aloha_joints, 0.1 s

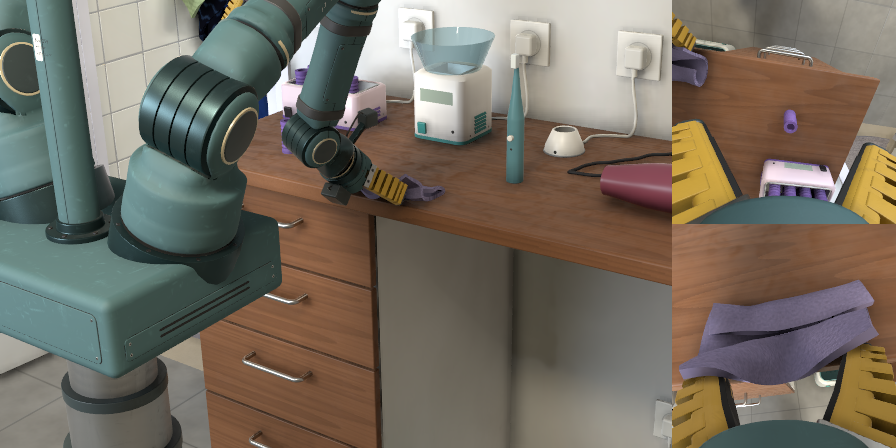R joints -9 58 1 126 -154 56 -25, 547 -67 898, 76 -1 -65, 0 -100 0, 76. L joints -6 31 0 92 -23 61 17, 580 181 1125, 0 0 -100, 0 100 0, 87. Torso joints 174. Camera -825 -1075 1538, 73 57 -38, 61 -79 -4
[-0.101, 0.542, -0.006, 1.601, -0.396, 1.068, 0.301, 1.00, -0.158, 1.004, 0.012, 2.199, -2.694, 0.970, -0.432, 0.87, 0.174]

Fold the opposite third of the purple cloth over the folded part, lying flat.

[-0.101, 0.542, -0.006, 1.602, -0.397, 1.068, 0.301, 1.00, -0.183, 0.956, -0.001, 2.129, -2.564, 0.789, -0.520, 0.86, 0.174]
